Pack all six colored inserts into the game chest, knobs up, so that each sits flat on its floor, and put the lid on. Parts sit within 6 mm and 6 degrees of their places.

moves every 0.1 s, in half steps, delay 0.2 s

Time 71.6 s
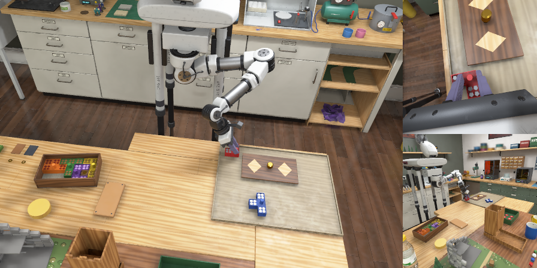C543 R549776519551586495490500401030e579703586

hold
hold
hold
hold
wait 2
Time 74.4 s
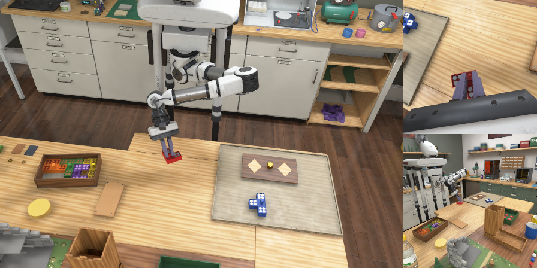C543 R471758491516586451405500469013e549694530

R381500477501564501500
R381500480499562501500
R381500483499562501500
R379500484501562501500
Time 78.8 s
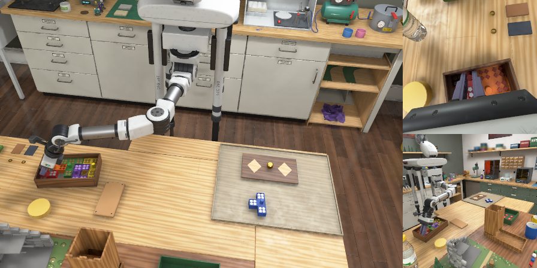C543 R348775486448585498496500600013e467724508

R500504500500500500500
R499500501
hold
R500492500
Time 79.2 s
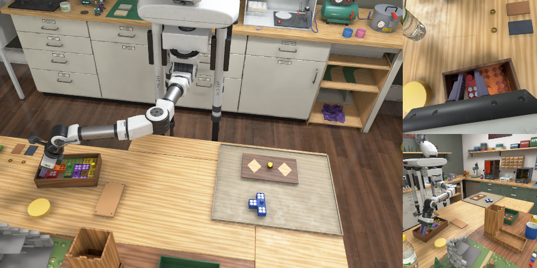C543 R348776486449586498496500600023e467725508

R500478500
R500466500
R503458500
R514460497500496500500
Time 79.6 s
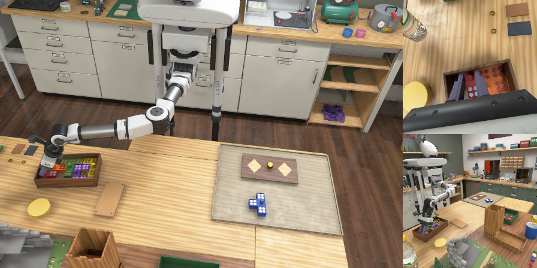C543 R348773486449586498496500600023e467723508

R537466494499490499500
R563474489497482497507
R587478484496474496500
R603484482496468493500
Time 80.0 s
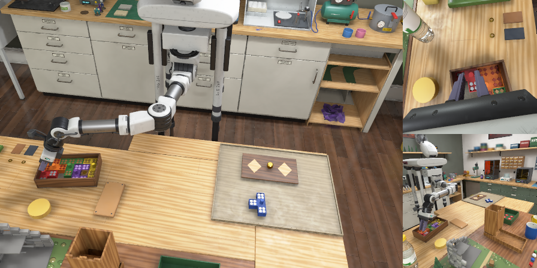C543 R353765485449586495491501600023e474717506

R610490481496464493500
R613494481494460494500
R617498479496458496500
R616498481497456497500
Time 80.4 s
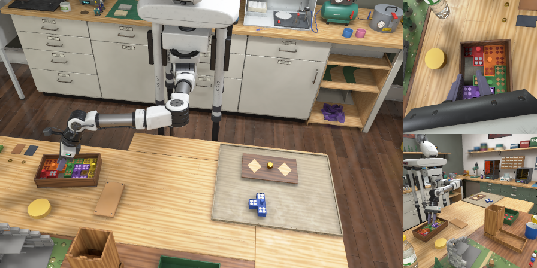C543 R375762481456587480468505595030e493709505

R616500481499454499500e585482515
R616500481501454501500
R617500479501454504500
R616500481501452504500
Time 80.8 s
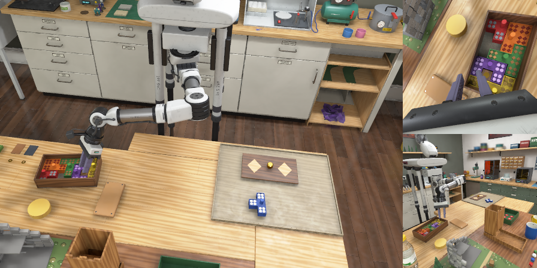C543 R396762478464587467443507582030e507705507

R614500482503452506500
R614500482504452510500
R616500481504450510500
R616500481504450513500
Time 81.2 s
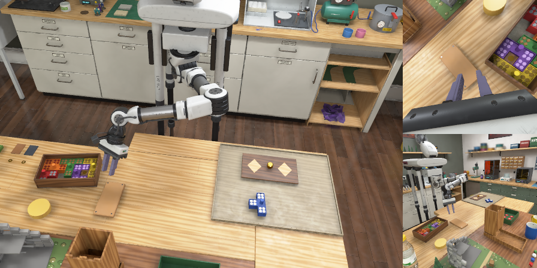C543 R423762473475587457416502554030e530703515

R613500481504450513500
R616502481504450513500
R614500482504450513500
R614500482503450514500
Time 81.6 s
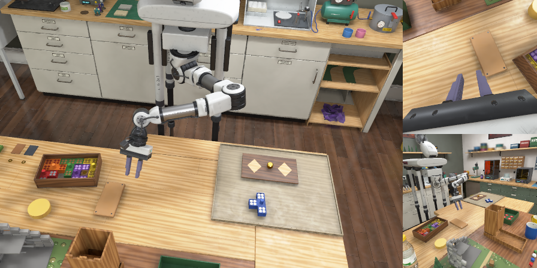C543 R447762469483586452402492520030e546705525

R614500482504450513500
R616500481503448511500
R616500481503448508500
R616500481503448508500
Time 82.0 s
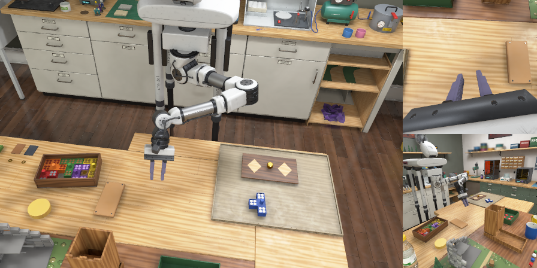C543 R472762465492587451403482484030e558707536

R617502482503450506500
R617500482503450503500
R617500482504448499500
R616500481506448497500
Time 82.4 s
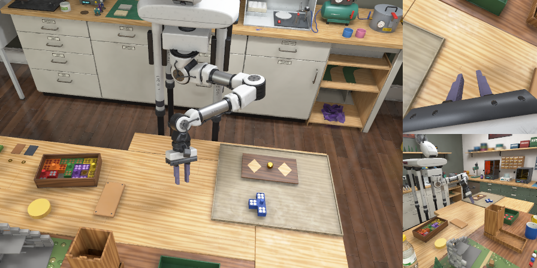C543 R496762460506588452417478449030e565708545

R616500481506450494500
R617500482505450491500
R617498482505452489500
R617500482507454487500
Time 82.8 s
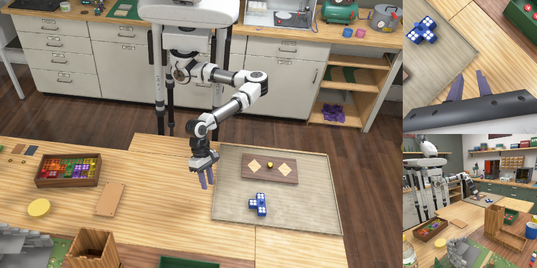C543 R521762456524589461441482422030e566706547

R614502482510456484500
R614504482511458483500
R611504482511460483500
R602506484508466486500
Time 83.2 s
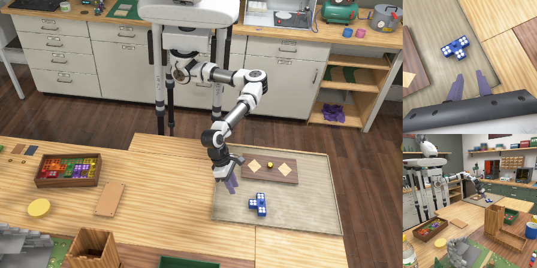C543 R545762452543588478469491405030e564704543

R583510486507474487500
R561514489504482490500
R537514494503490494500
R517512497
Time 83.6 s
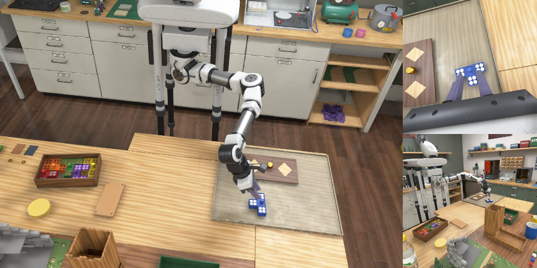C543 R565764448554584495491499400030e560706538

R507506498
hold
hold
hold
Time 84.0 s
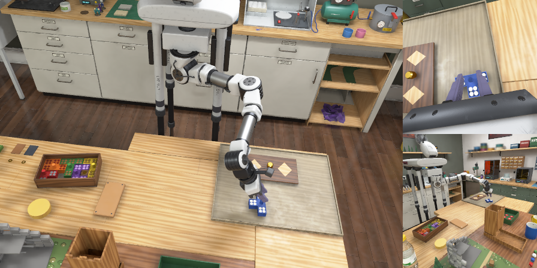C543 R569766448555583497494500400030e559707537

hold
R497512503
R493524504
R494534506
R497534503
R499530501
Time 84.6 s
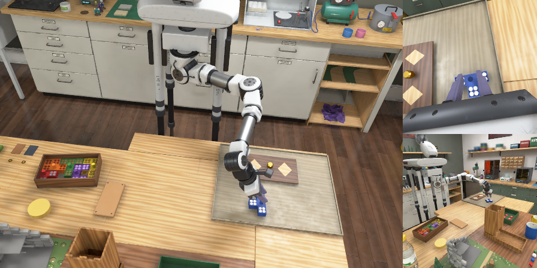C543 R568769448555583497494500400030e560709537

R497524500
R500514500
R500504500
R500500500
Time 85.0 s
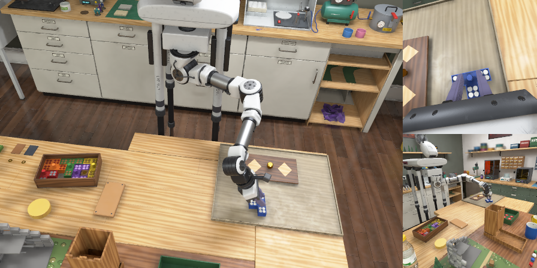C543 R568775449555583497494500400030e560711537

R500500500500500500470
hold
hold
hold
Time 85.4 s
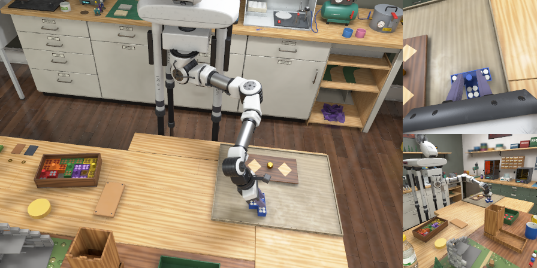C543 R568776449555583497494500400024e560711537

hold
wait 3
R500486500
R500468500
R496452501
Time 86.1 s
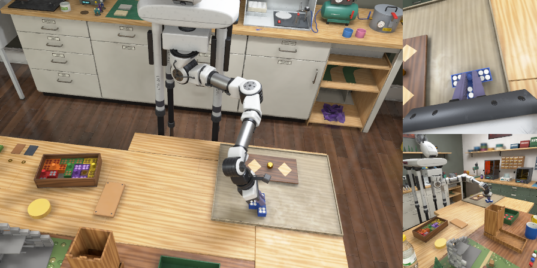C543 R568775449555583497494500400013e560711537

R487444502500502500500
R466444504500506500500
R441452507500508500500
R413464510500512500500
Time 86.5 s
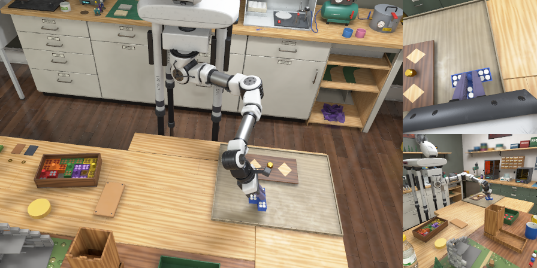C543 R565764449555583495492500400013e560705538

R396474513501516499500
R387484514500518500500
R386490515500520500500
R386496515500522500500
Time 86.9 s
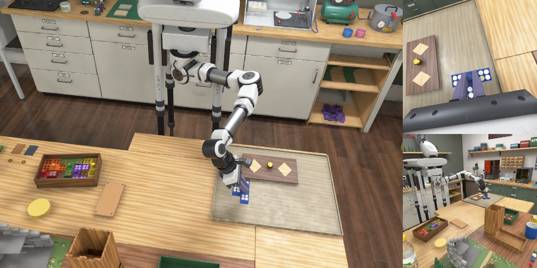C543 R544758452555583489481500402013e557700537

R384496514500522500500
R384498514501522501500
R386500515501524501500
R386502515500526500500
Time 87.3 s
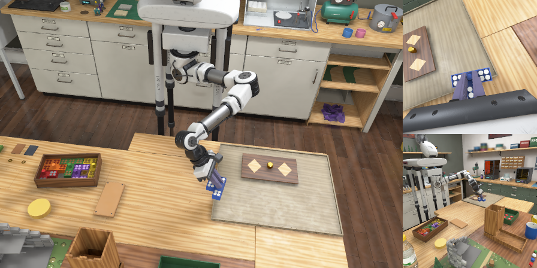C543 R520757456553583480465500406013e552698532

R383500515500526500500
R381500514501526501500
R383500515501528501500
R383500515500528500500
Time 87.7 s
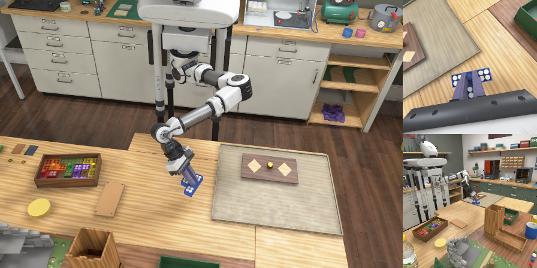C543 R495757459548583471448500414013e543698525

R383500515500528500500
R383500515500530500500
R383500515500530500500
R383500515499530501500
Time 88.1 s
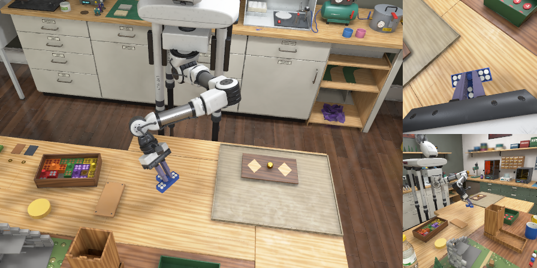C543 R471757463541583462432500427013e531697517

R383500515500528503500
R383500515501528501500
R382500517500528500500
R382500517500528500500
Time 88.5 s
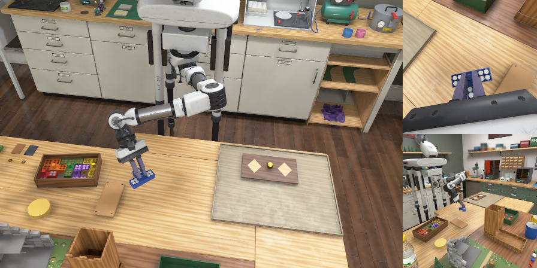C543 R446757466532583454418500443013e516698511

R383500515500528500500
R381500514499528501500
R380500515499528501500
R382498517500526500500
